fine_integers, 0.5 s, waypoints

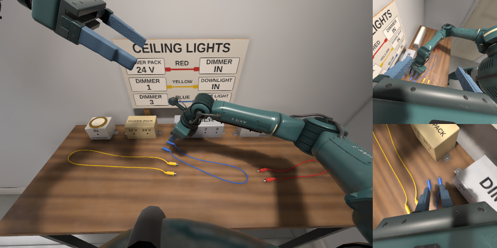R 521 -50 77, 30 42 -85, 81 -58 0, 25. L 421 17 431, -9 -79 -60, -99 13 -1, 110. Base. Head -12 42. Camera 111 -17 510, 73 -15 -67, -20 -98 0
52131,-4957,7661,-24948,-12864,-6976,2490,42064,1713,43090,15394,-17608,7810,11000,0,0,0,-2041,7321

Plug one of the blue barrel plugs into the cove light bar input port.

51566,-2642,4841,-25013,-12761,-7014,2490,42065,1734,43099,15394,-17609,7810,11000,-7,0,0,-2048,7317
